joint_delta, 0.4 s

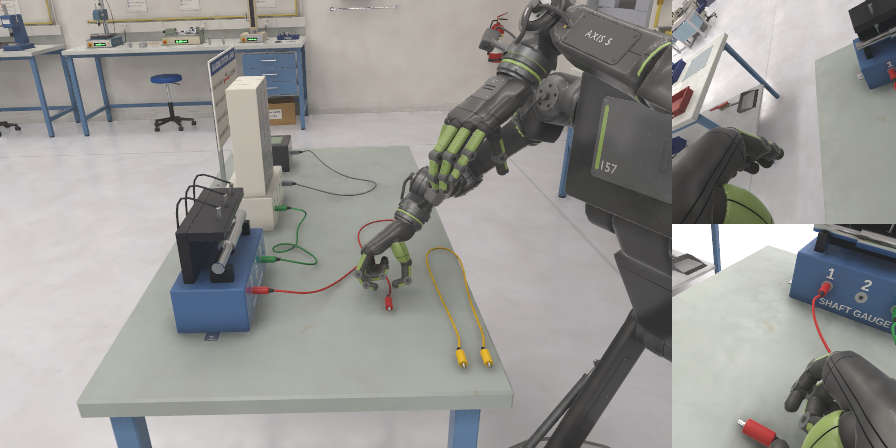R joints 15 46 -28 124 26 -69 73, 460 -193 903, 14 42 -90, 95 -32 0, 14, tips 17 27 107, 17 68 108, 6 43 74, -10 40 66, -21 39 60. L joints 109 16 -76 108 75 -103 88, 427 -11 1188, 0 0 -100, -100 0 0, 96, tips 15 12 123, 21 -106 124, 4 -106 125, -13 -107 122, -28 -104 102. Torso joints 456. Base. Camera 885 579 1446, -36 -84 -41, -91 40 -3

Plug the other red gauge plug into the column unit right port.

R484441476493392461562499t500500500i500500500m500500500r500500500l500500499 L500499500499500500500500
